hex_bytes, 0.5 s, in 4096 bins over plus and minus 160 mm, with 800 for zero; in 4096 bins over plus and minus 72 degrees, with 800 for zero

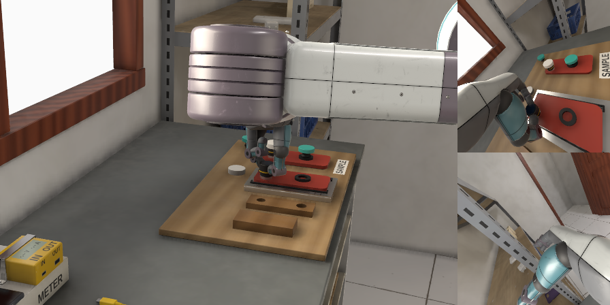R 199 120 1694, -58 39 71, 80 10 59, 119, tips 21 -14 152, 30 130 154, 6 130 155. L 93 484 1300, -1 100 -1, 51 0 -86, 14, tips 24 -34 133, 27 -80 135, 9 -56 78. Camera 535, 1 32 95, 100 -4 0

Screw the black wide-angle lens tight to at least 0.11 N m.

7FF7FC7FF8018008000008008008008008008008008008008247E77FF7F9817C61FFF800800800800800800800800800
